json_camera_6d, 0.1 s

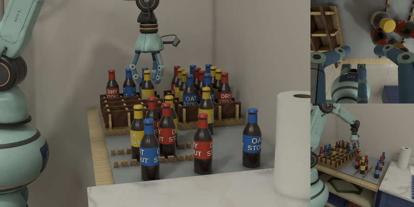R -16 -83 1441, 3 97 25, -35 25 -91, 50, tips 0 -33 147, 28 17 147, -29 17 147. Base. Camera 511, -3 -97 -25
{"arm": {"position": [-0.016, -0.083, 1.441], "rotation": [0.938, 0.064, -0.340, -0.345, 0.248, -0.905], "gripper": 0.050, "thumb": [0.000, -0.033, 0.147], "index": [0.028, 0.017, 0.147], "middle": [-0.029, 0.017, 0.147]}, "base": [0.000, 0.000, 0.000]}

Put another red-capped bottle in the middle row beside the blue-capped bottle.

{"arm": {"position": [-0.013, -0.060, 1.402], "rotation": [0.938, 0.061, -0.342, -0.346, 0.241, -0.907], "gripper": 0.050, "thumb": [0.000, -0.033, 0.147], "index": [0.028, 0.017, 0.147], "middle": [-0.030, 0.017, 0.146]}, "base": [0.000, 0.000, 0.000]}
